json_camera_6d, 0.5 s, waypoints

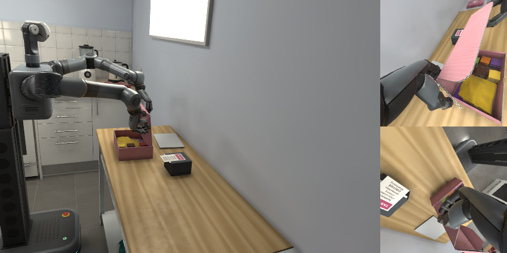R -225 13 1404, 56 30 77, -68 69 22, 4, tips 17 37 124, 24 57 125, 6 57 125, -14 57 121. L -312 -95 1702, -35 93 13, -90 -37 23, 49, tips 17 -14 124, 26 -79 125, 6 -80 125, -15 -79 121. Base. Camera 1478, 9 -94 -32
{"right": {"position": [-0.225, 0.013, 1.404], "rotation": [0.471, 0.653, -0.593, -0.685, 0.695, 0.220], "gripper": 0.004, "thumb": [0.017, 0.037, 0.124], "index": [0.024, 0.057, 0.125], "middle": [0.006, 0.057, 0.125], "ring": [-0.014, 0.057, 0.121]}, "left": {"position": [-0.312, -0.095, 1.702], "rotation": [-0.266, 0.040, -0.963, -0.900, -0.368, 0.233], "gripper": 0.049, "thumb": [0.017, -0.014, 0.124], "index": [0.026, -0.079, 0.125], "middle": [0.006, -0.080, 0.125], "ring": [-0.015, -0.079, 0.121]}, "base": [0.000, 0.000, 0.000]}

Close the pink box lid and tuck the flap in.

{"right": {"position": [-0.245, 0.017, 1.411], "rotation": [0.470, 0.653, -0.594, -0.685, 0.694, 0.221], "gripper": 0.004, "thumb": [0.017, 0.037, 0.124], "index": [0.024, 0.057, 0.124], "middle": [0.006, 0.057, 0.125], "ring": [-0.014, 0.057, 0.121]}, "left": {"position": [-0.323, -0.088, 1.696], "rotation": [-0.099, 0.083, -0.992, -0.961, -0.267, 0.073], "gripper": 0.047, "thumb": [0.017, -0.015, 0.124], "index": [0.027, -0.079, 0.125], "middle": [0.006, -0.080, 0.125], "ring": [-0.015, -0.080, 0.121]}, "base": [0.000, 0.000, 0.000]}
